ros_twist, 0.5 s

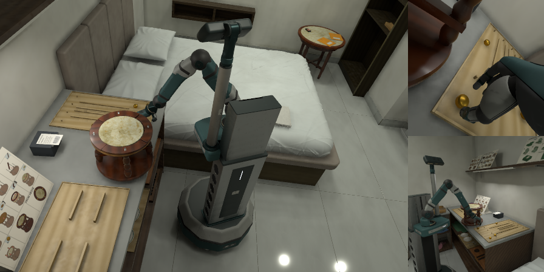R 294 474 834, 0 0 -100, 47 88 0, 26, tips 15 19 124, 15 75 125, 6 44 74. Base. Camera -959 663 2048, 63 -31 -71, -34 -93 11

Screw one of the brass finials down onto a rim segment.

twist: {linear: {x: 0.000, y: 0.000, z: -0.048}, angular: {x: 0.00, y: 0.00, z: 0.00}}
gripper: {position: 0.026}
thumb: {thumb_x: 0.000, thumb_y: 0.000, thumb_z: 0.000}
index: {index_x: 0.000, index_y: 0.000, index_z: 0.000}
middle: {middle_x: 0.000, middle_y: 0.000, middle_z: 0.000}
cmd_vel: {linear: {x: 0.000, y: 0.000}, angular: {z: 0.000}}
